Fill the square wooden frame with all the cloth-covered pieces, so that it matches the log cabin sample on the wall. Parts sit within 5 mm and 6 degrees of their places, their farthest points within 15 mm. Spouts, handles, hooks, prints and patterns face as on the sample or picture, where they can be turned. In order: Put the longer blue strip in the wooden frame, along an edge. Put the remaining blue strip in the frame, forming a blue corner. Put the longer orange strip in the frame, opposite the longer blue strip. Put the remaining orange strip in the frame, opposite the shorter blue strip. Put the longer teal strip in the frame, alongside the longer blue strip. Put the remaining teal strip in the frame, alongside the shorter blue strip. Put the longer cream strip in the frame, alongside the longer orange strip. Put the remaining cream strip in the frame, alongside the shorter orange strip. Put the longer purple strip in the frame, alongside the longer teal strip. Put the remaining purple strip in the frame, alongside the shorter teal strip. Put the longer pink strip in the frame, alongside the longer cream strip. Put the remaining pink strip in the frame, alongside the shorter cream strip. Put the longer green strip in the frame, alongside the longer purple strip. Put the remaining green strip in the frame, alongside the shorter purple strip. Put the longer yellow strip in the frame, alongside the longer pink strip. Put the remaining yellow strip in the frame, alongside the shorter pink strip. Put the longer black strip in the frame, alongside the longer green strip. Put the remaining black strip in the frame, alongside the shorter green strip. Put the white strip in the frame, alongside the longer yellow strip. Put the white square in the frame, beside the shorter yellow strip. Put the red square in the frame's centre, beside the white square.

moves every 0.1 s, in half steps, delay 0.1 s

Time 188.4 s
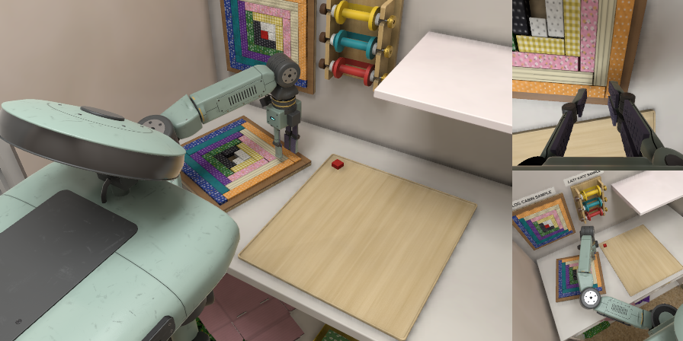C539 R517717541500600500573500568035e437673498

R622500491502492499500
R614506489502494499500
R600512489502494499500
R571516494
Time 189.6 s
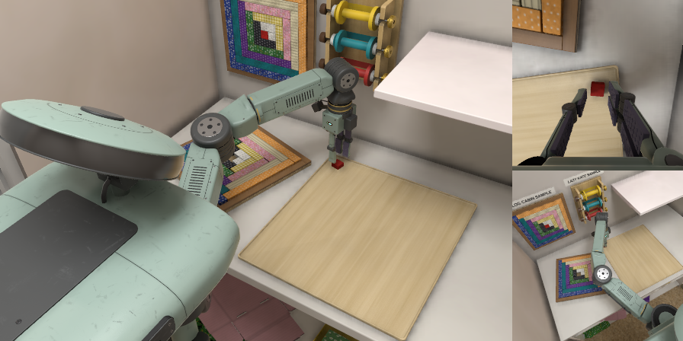C539 R544722539501600500571499570035e464676499

R503528501
R500522500
R499512498
R500504500
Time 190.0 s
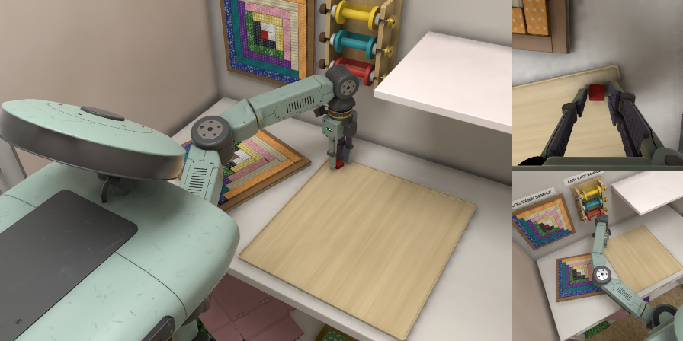C539 R544727539501600500575499567035e463678500

hold
R500500500500500500479
hold
hold
hold
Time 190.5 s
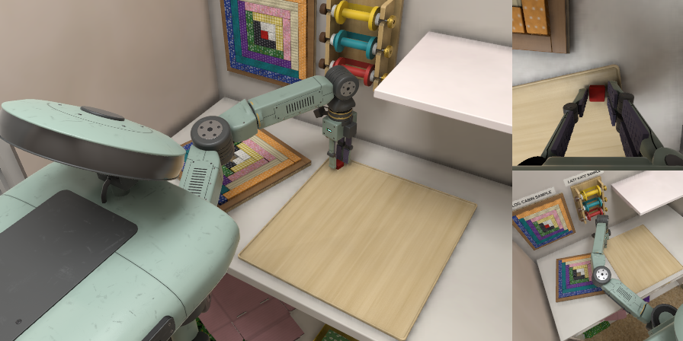C539 R545727539501600500575499567025e463678500

hold
hold
hold
hold
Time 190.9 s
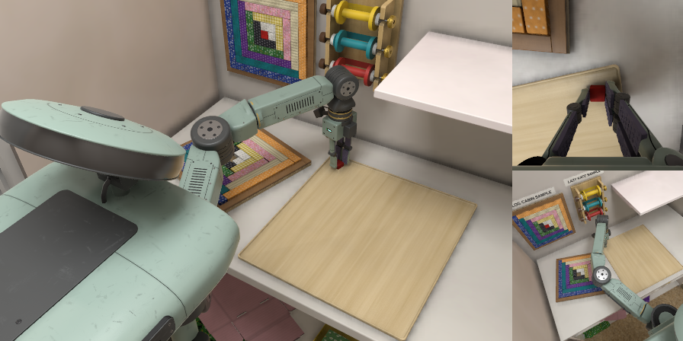C539 R545727539501600500575499567024e463678500

hold
hold
R500474500
R496452501
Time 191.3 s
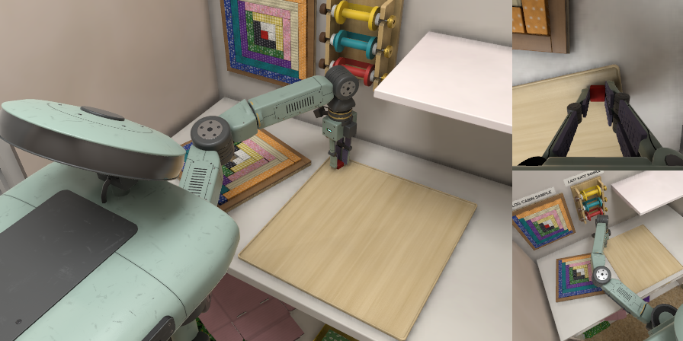C539 R544725539501600500575500567024e464677499

R478452503500502500500
R454472507
R420486514498502501500e431498506
R395490517498504501500
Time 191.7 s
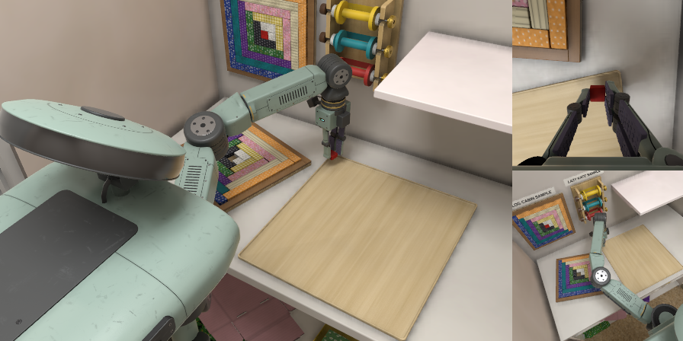C539 R535718540500600500575500566024e456674499

R380496520
R371500521500504500500
R367500522500504500500
R370500520498504501500
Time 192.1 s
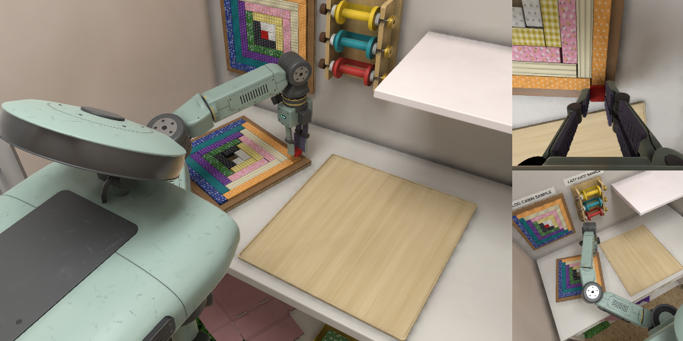C539 R508717545501600501577499563024e432674498

R368500521498504501500
R371502521498504501500
R382506519
R398510517498502501500
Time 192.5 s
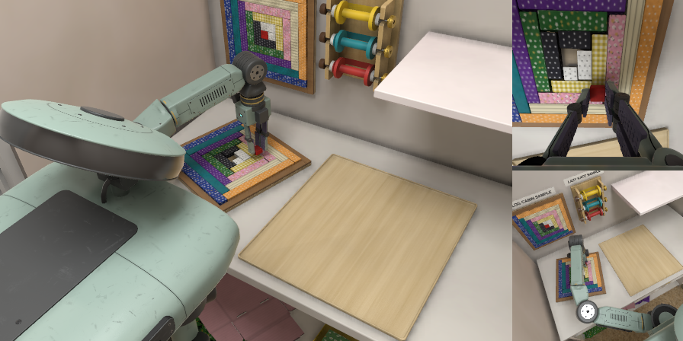C539 R482718549501600500579499562024e414675492

R420514514501502502500
R450516508501502502500
R476512504
hold
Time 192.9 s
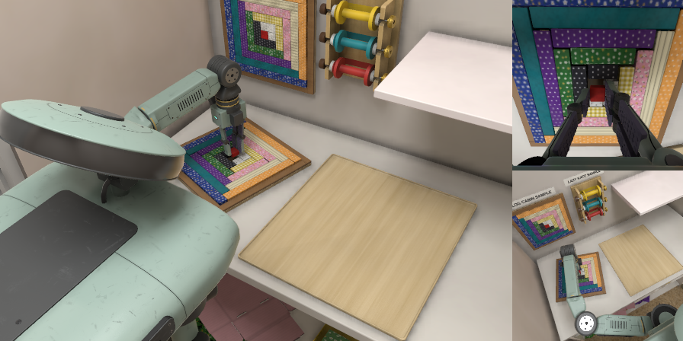C539 R469720551500600500580500560024e406677488

R500500500
hold
R500500500
R500508500
R500516500e498514504
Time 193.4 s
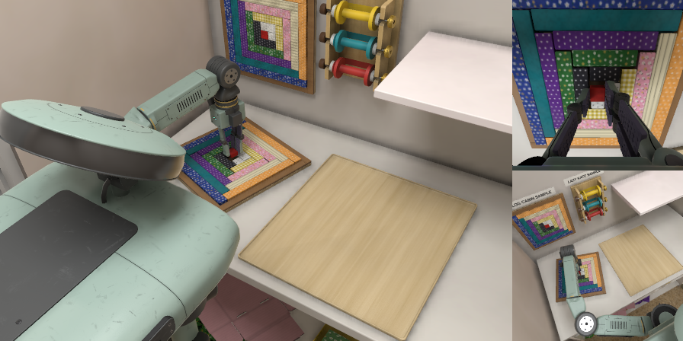C539 R469721551500600500580500560024e406677488

R500518500
R500516500
hold
hold
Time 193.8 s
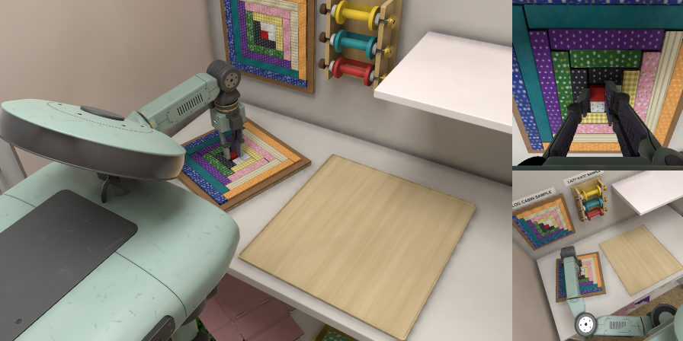C539 R469724551500600500580500560024e405679489

hold
hold
hold
R498500501
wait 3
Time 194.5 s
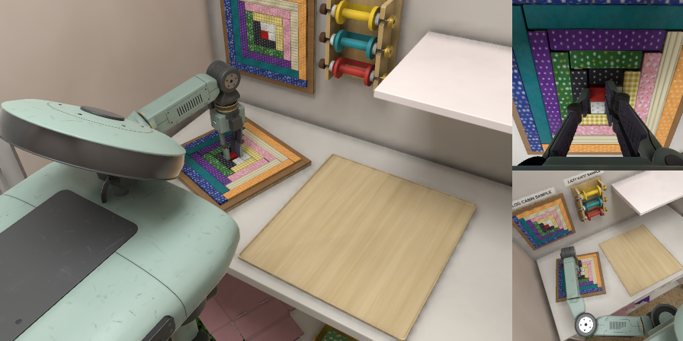C539 R469724551500600500580500561024e405679489

R500500500500500500511
hold
hold
hold
hold
